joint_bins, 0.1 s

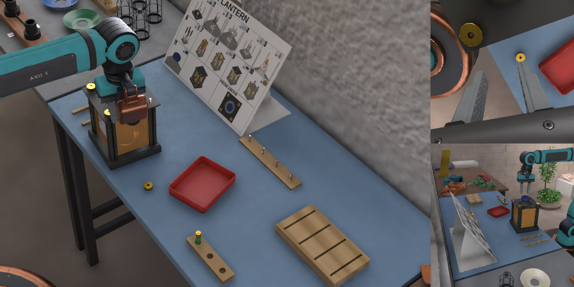R joints 26 -12 103 0 88 100, 492 -207 1038, 1 0 -100, 81 -59 1, 36. Base. Camera -427 -956 2105, 63 33 -70, 50 -86 4

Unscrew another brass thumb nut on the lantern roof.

124 127 127 127 129 169 84 128 128 128
